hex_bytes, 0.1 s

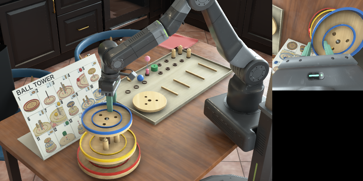R -100 944 1341, 0 100 -5, -22 -5 -97, 42. Base. Camera 1152, 0 55 84, 100 1 0

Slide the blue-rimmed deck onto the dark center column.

7FC7F689E800800800B4A800800800
